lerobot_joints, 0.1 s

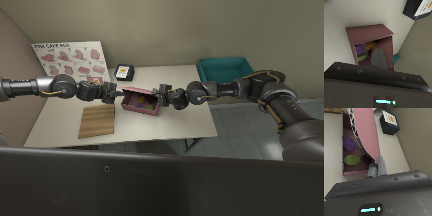R joints 70 19 -103 109 -14 -50 40, 525 64 145, 58 57 -58, 75 -9 65, 4. L joints 79 60 -113 115 -18 -21 18, 526 261 122, 50 -44 -74, 77 -16 62, 0. Torso joints 827. Base. Head 3 60. Camera 116 4 686, 50 2 -87, 5 -100 0
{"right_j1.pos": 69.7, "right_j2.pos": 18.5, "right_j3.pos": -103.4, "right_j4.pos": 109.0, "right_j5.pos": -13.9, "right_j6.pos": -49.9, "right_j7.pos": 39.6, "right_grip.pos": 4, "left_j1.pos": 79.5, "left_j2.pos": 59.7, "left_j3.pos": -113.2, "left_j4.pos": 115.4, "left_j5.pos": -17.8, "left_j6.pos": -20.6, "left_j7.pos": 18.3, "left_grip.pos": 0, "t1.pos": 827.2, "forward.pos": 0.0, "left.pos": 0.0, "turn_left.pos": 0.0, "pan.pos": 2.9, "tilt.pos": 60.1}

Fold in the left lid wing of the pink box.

{"right_j1.pos": 69.2, "right_j2.pos": 18.6, "right_j3.pos": -104.0, "right_j4.pos": 108.9, "right_j5.pos": -12.1, "right_j6.pos": -50.1, "right_j7.pos": 37.7, "right_grip.pos": 0, "left_j1.pos": 84.5, "left_j2.pos": 62.1, "left_j3.pos": -112.2, "left_j4.pos": 114.2, "left_j5.pos": -23.2, "left_j6.pos": -14.3, "left_j7.pos": 20.8, "left_grip.pos": 0, "t1.pos": 827.7, "forward.pos": 0.0, "left.pos": 0.0, "turn_left.pos": 0.0, "pan.pos": 2.9, "tilt.pos": 60.1}
